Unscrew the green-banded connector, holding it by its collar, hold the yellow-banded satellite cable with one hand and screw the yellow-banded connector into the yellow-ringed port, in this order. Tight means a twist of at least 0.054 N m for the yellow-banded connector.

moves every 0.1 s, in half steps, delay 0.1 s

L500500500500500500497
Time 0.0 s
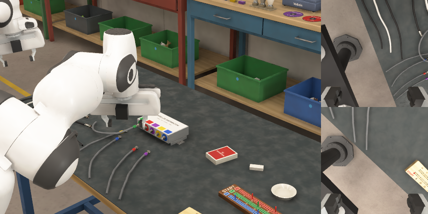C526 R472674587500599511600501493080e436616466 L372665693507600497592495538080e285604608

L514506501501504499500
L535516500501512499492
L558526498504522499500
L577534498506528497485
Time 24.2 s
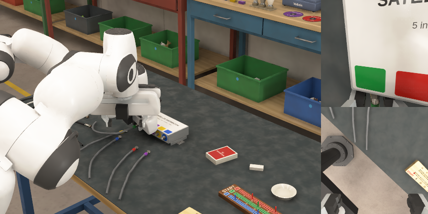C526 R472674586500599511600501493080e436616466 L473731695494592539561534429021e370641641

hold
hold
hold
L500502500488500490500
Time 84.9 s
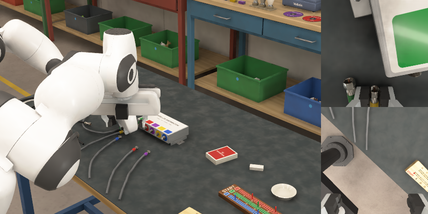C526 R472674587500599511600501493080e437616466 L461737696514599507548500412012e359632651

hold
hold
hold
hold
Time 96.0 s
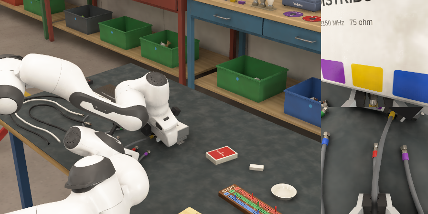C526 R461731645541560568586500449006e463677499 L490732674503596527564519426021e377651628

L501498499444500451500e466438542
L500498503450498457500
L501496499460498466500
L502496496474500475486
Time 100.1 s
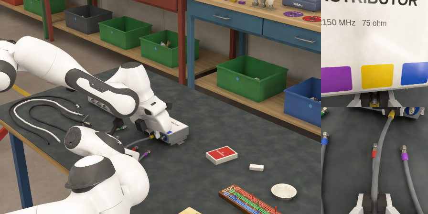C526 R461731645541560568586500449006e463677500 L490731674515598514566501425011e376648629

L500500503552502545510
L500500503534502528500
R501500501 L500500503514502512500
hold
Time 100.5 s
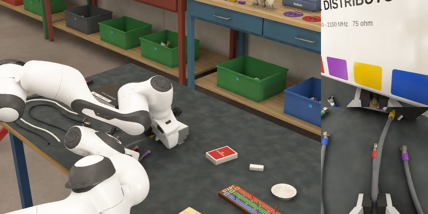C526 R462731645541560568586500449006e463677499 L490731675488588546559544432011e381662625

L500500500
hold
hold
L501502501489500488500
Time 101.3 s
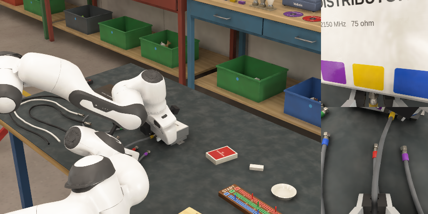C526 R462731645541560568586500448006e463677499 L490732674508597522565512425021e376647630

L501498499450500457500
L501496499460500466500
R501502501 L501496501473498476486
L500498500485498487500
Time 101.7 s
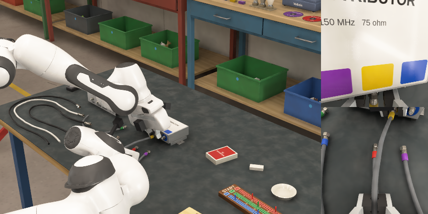C526 R461731645541560568586500449006e463677499 L490731674537593490562468428021e370641640

hold
hold
hold
hold
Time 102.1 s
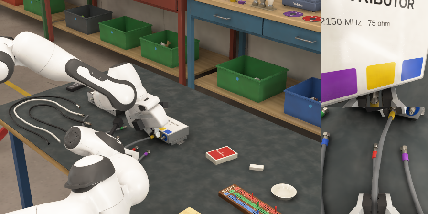C526 R461731645541560568586500449006e463677499 L490731674540590487561462430012e370641642

hold
L500502500514502512500
L499502501533502530500
L500504500549500545500
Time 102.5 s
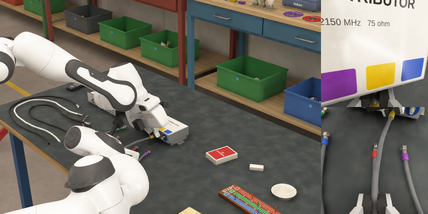C526 R462731645541560568586500449006e463677499 L490731674533594494563473427011e372642636

L499502501561502552500
L500500503561502552500
L500500503552502545510
L500500503534502528500
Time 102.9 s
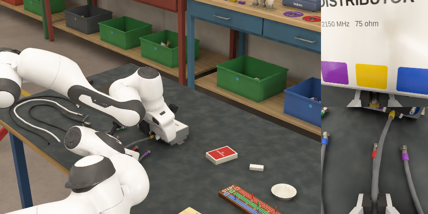C526 R462731645541560568586500449006e463677500 L490731674495593536563531428011e380658625

R501500501 L499500501515502511500
hold
hold
L503504500488500490500
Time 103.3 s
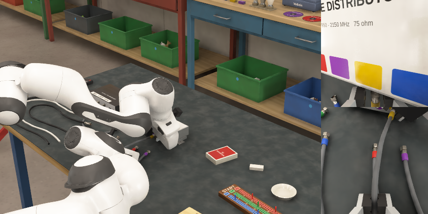C526 R462731645541560568586500448006e463677499 L490731675488588547559544432021e381662624

L501502499469500475500
R501500501 L501502499454500461500
L503498497443500452500e466424534
L501498499443500452500
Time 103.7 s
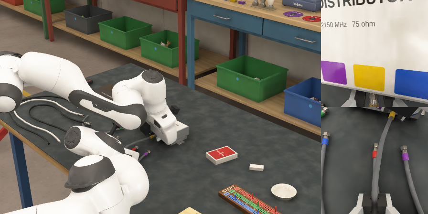C526 R462731645541560568586500448006e463676499 L490732674508597522565512425021e376648629

L500498500451500455500
L501498501462498464500
L501496499473498476486
L501498499484500488500
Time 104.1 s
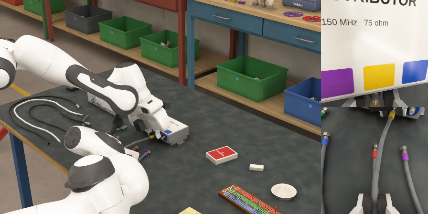C526 R462731645541560568586500449006e463677499 L491731674537592491562468428021e370641639

hold
hold
hold
L500500500514500512500
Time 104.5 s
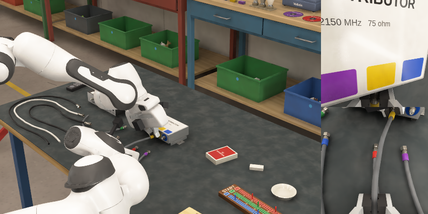C526 R461731645541560568586500449006e463677500 L490731674540591486561462430011e370641641

L499502501534500528500
L500502500552502545500
L499502501560502554500
L500500503560502551500
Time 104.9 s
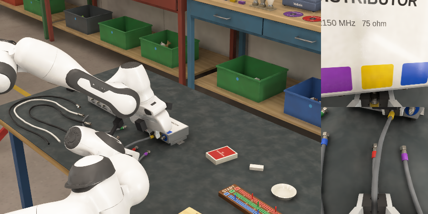C526 R461731645541560568586500449006e463677500 L490731674515598514566501425011e376649628

L500500503553502543500
L500500503535502530500
hold
L499500501504500502500
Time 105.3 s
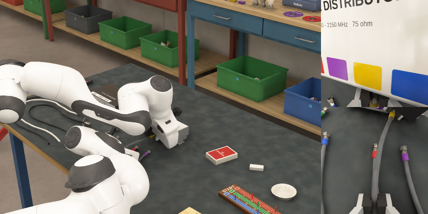C526 R462731645541560568586500449006e463676499 L490731675488588546559543432011e381663624

hold
L500500500500500500510
hold
hold
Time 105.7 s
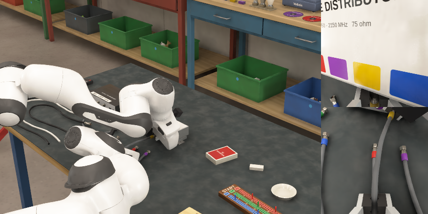C526 R462731645541560568586500449006e463676499 L490731675488588546559544432011e381662624

hold
hold
L501500499488500490500
L501502499470500473500
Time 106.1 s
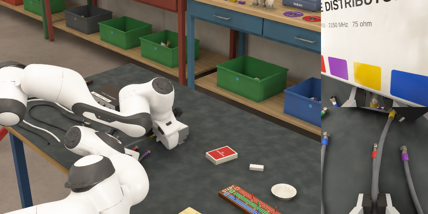C526 R462731645541560568586500449006e463676500 L490731675489589545559542431020e380660624

L501502499454500461500
L501502499444500454500
L501498501444500451500
L501496499450500457500
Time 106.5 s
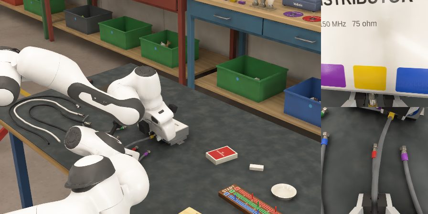C526 R462731645541560568586500448006e463676499 L490732674517598512565497424021e374644633

L501496499460500466500
L501498501473500476486
L500498500485500487500
L500500500
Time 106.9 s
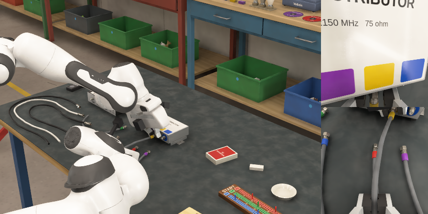C526 R462731645541560568586500449006e463676500 L491731674539591487561464429021e370641641

hold
hold
hold
hold
L500502500512500510500
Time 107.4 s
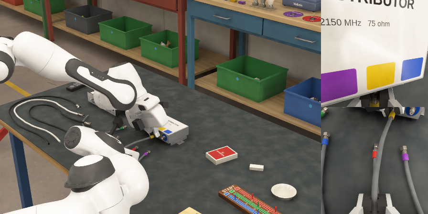C526 R461731645541560568586500449006e463676500 L490731674540591486561463430011e370641641

L500504500533500530500
L500504500552502545500e533538426
L500504503561502552500
L500502503561502552500
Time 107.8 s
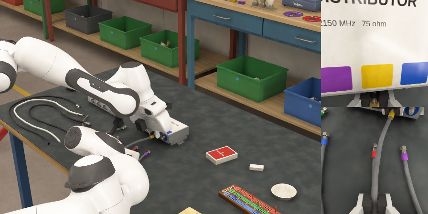C526 R461731645541560568586500449006e463676500 L490731674515598514566501425011e376649628

L498502504552502545510
L500502503534502528500
L500502503514500512500
hold
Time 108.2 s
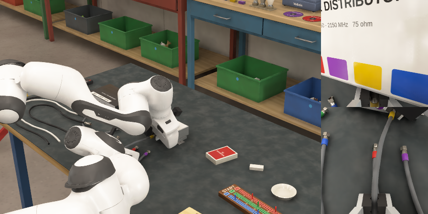C526 R462731645541560568586500449006e463676499 L490731675488588546559544432011e381663624

hold
L500500500500502500500
hold
L501502499488500490500
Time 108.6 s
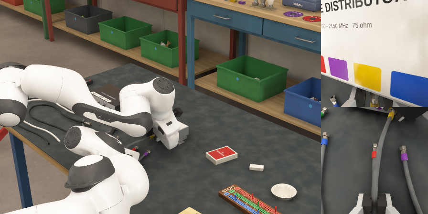C526 R462731645541560568586500449006e463676500 L490731675488588546559544432021e381663624

L501502499470500473500
L501500499455500460500
L501500499444500451500
L501498499443500452500
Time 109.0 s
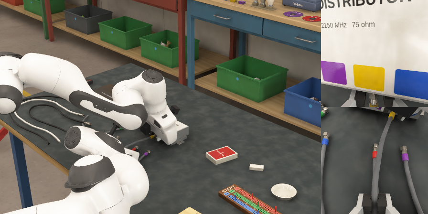C526 R462731645541560568586500448006e463676499 L490732674513598517565504424021e376647629

L500498500450500457500
L503496497460500466500
R501502501 L501496501473500476486
L501498501485500487500
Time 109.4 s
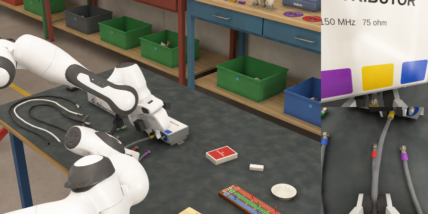C526 R462731645541560568586500449006e463676499 L491731674537593490562468428021e370641640

hold
hold
hold
hold
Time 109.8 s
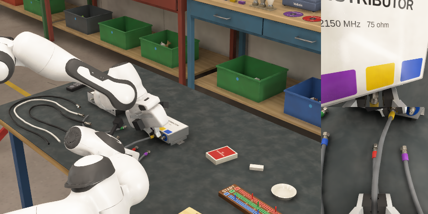C526 R462731645541560568586500449006e463676500 L491731674540590486560462430012e370641642

L500500500
R501500501e501508499 L500502500514500512500
L500502500533500530500
L500504500550500543500
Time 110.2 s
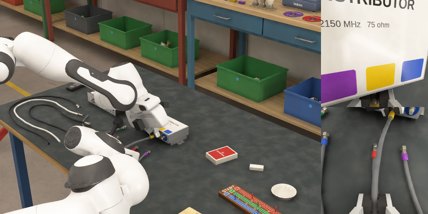C526 R462731645541561568586500449006e463677499 L490731674533594494563473427011e372642636

R501500501 L499504501561502552500
L499502501561502552500
L499500501552502545510
R499500501 L499500501534502528500
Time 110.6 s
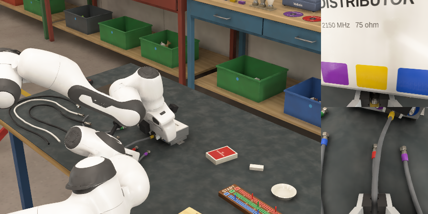C526 R462731645541560568586500449006e463677499 L490731675496593537563531428011e380658625

L499500501514502512500
hold
hold
hold
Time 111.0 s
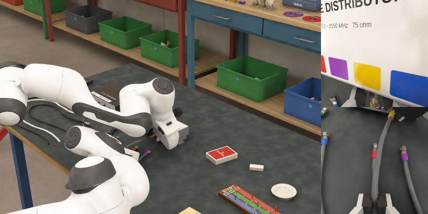C526 R462731645541560568586500448006e463677499 L490731675488588546559544432021e381662624

L500502500
L500502500488500490500
L501502499470500473500
R501500501 L501502499454500461500e472424520
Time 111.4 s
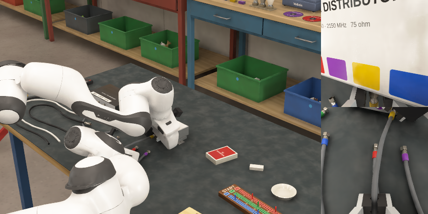C526 R461731645541560568586500449006e463677499 L490731674493591540561535429021e379656625

L501500499444500454500e466426540
L501498501445498452500
R501500501 L501496501451498455500
L502498496460500466500
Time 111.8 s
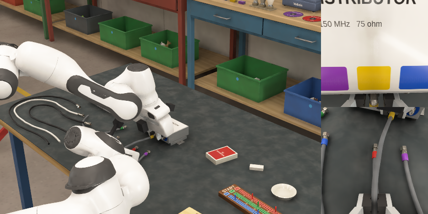C526 R461731645541560568586500449006e463677499 L490732674525597503565485425021e372643635

L501496501473500476486
R501502501 L501496501485500487500
L500498500
L500500500499500499500
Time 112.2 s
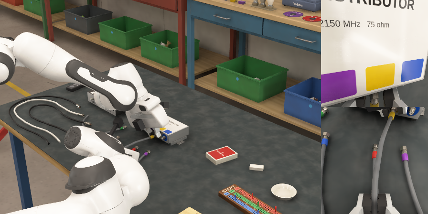C526 R462731645541560568586500449006e463677499 L491731674540591487561463430021e370641641

hold
R501500501
hold
L501502501512500513500
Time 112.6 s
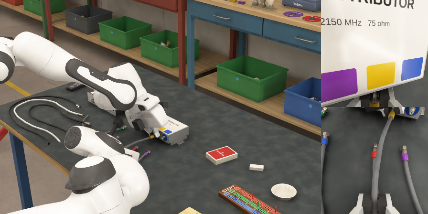C526 R462731645541560568586500449006e463677499 L490731674540591486561463430011e370641641

L501502501533500530500
L501504501550502543500
R501500501 L500504503561502552500
L500504503563502551500
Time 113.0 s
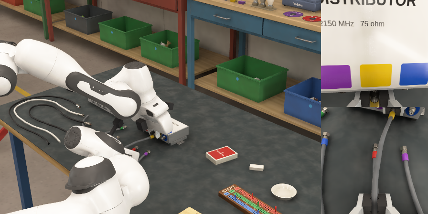C526 R462731645541560568586500449006e463677499 L490731674509598520566509425011e376648629

L500504503555502545510
L498504504535502530500
R501500501
R500500503 L500504503501500501500
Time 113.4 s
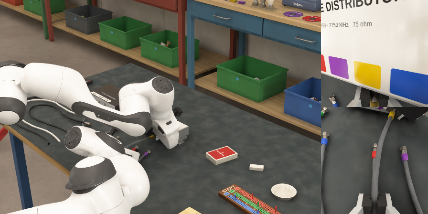C526 R462731645541560568586500449006e463677499 L490731674488588546559544432011e381662624

hold
hold
R501500501 L500502500
L500502500488500490500
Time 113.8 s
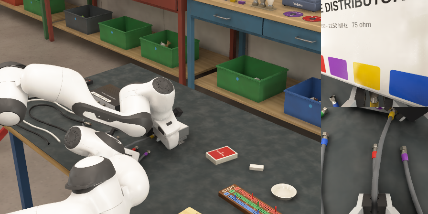C526 R462731645541560568586500449006e463677499 L490731675488588546559544432021e381663624

L500502500470500473500
L500502500454500461500
L503500497444502454500
L501498499445500452500
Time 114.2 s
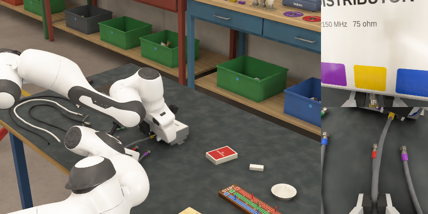C526 R462731645541560568586500449006e463677499 L490732674513598516565504424021e376648630

L501496499451500455500
L501496499460500466500e477476546
R501502501 L501496501473498476486
L501498499485500487500
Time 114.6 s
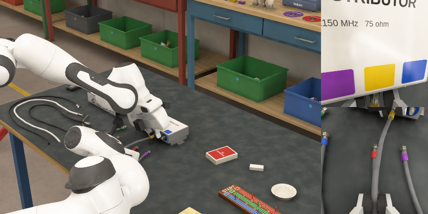C526 R462731645541560568586500449006e463677499 L491731674538592489561466429021e370641640

hold
hold
L500500500
L500502500514500512500
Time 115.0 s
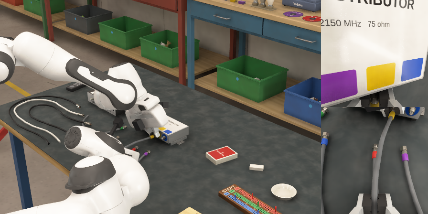C526 R462731645541560568586500449006e463677499 L490731674540591486560462430011e370641641

R501500501 L499502501533500530500
L500504500550500546500
R501500501 L500502503563502554500
L500500503561502552500
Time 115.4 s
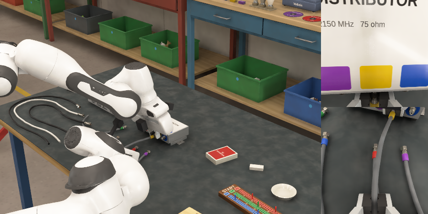C526 R462731645541560568586500449006e463677499 L490731674509597521566510425011e376649628

L500500503553502543500
L500500503534502528500
R501500501 L500500503514502512500
hold
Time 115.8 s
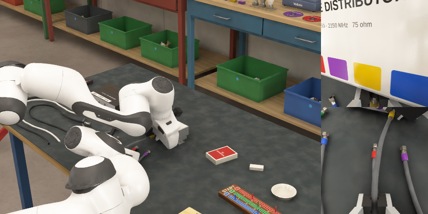C526 R462731645541560568586500449006e463677499 L490731675488588546559544432011e381663624

hold
L500500500500500500510
hold
hold
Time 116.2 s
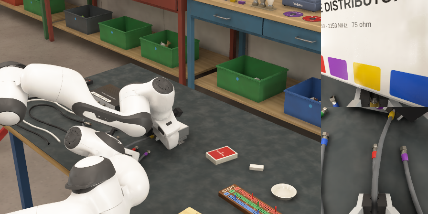C526 R462731645541560568586500449006e463677499 L490731675488588546559544432014e381662624

hold
hold
L501502501488500490500
L501502499470500473500
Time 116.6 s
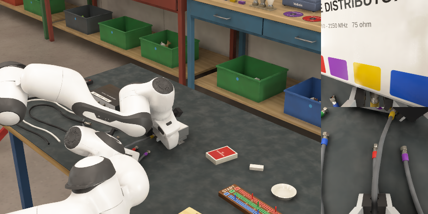C526 R462731645541560568586500449006e463677500 L490731675491590543560539430021e381660625

L501502499454500461500
L502500496444500454500
L501498499445500452500
L501498499451500455500
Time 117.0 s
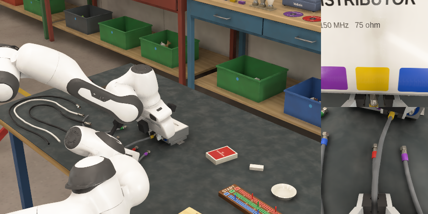C526 R462731645541560568586500449006e463677499 L490732674521597507565491425021e374645633

L501498499460500466500
L500498503473500476486
L501496499485500487500
R503500500
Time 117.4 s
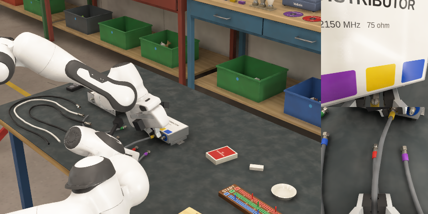C526 R462731645541560568586500449006e463677499 L491731674540591487561463429021e370641642

hold
hold
hold
R501500501 L500502500
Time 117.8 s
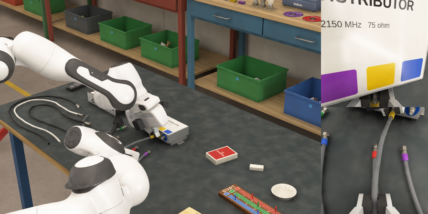C526 R462731645541560568586500449006e463677499 L491731674540591487561463430011e370641642

L500502500512500510500
L500504500531500528500
L500504500549500545500
R501500501 L499506501563502554500
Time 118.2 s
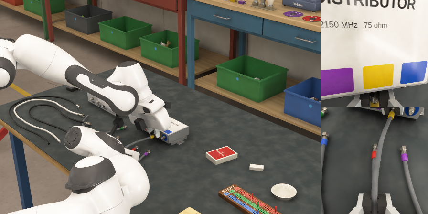C526 R462731645541560568586500449006e463677499 L490731674520598508566492425011e374644633

L499504501561502552500
L500504503552502545510
L497504503534502528500
R501500501 L499504501515502511500
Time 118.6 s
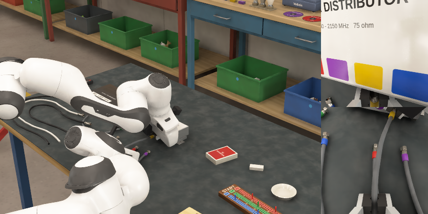C526 R462731645541560568586500449006e463677499 L490731675489589545560542432011e381661625

L499504501503500503500
hold
L501502501488500490500
L501504501470500473500e480436505
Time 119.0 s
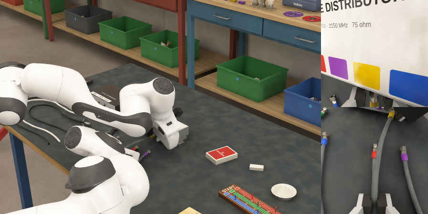C526 R462731645541560568586500449006e463677499 L490731675490590543560540431021e381660625

L500502500454500461500
L502500496443502452500
L501496499444500451500
L501498499450500457500
